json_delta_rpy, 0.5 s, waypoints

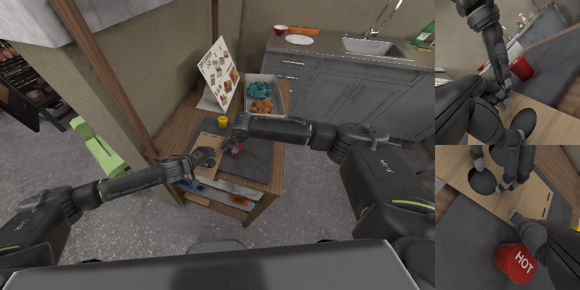R 500 -120 41, -11 -45 -89, 61 68 -42, 25, tips 47 87 63, 22 119 84, 2 130 84, -15 121 82, -34 105 70. L 469 6 34, 28 -28 -92, -66 64 -39, 37, tips 12 -15 105, 18 -64 105, 3 -64 105, -10 -65 102, -23 -67 92. Base. Head -4 53. Camera 128 -6 594, 60 -4 -80, -7 -100 0

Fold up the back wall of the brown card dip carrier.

{"right": {"position": {"x": -62.0, "y": 44.5, "z": -10.0}, "rotation": {"roll": 3.2, "pitch": -2.4, "yaw": -7.8}, "grip": 0.30, "index": {"index_x": 0.6, "index_y": 1.9, "index_z": -2.7}, "middle": {"middle_x": 1.8, "middle_y": -0.8, "middle_z": 1.1}, "ring": {"ring_x": -0.1, "ring_y": 0.0, "ring_z": 0.0}, "little": {"little_x": 0.2, "little_y": -0.4, "little_z": 0.7}}, "left": {"position": {"x": -25.7, "y": 62.0, "z": -5.0}, "rotation": {"roll": -0.2, "pitch": 0.5, "yaw": 0.9}, "grip": 0.47, "thumb": {"thumb_x": 0.3, "thumb_y": 2.3, "thumb_z": -0.2}, "index": {"index_x": 0.0, "index_y": -0.2, "index_z": 0.3}, "middle": {"middle_x": -0.1, "middle_y": -1.7, "middle_z": 0.0}, "ring": {"ring_x": 0.0, "ring_y": -0.7, "ring_z": 0.0}, "little": {"little_x": 0.0, "little_y": -0.2, "little_z": 0.0}}, "base": {"forward": -0.1, "left": -0.1, "turn_left": 0.0}, "head": {"pan": 0.1, "tilt": 0.0}}
